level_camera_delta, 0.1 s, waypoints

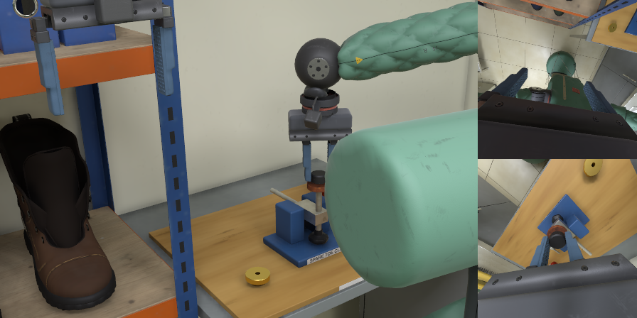R 133 428 1008, 0 100 0, -100 0 3, 31. L -139 152 600, 0 100 0, 86 0 52, 110. Base. Camera 1515, -1 36 93, 100 4 0

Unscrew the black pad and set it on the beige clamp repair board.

R499501501500444501469 L500500500 B500500500
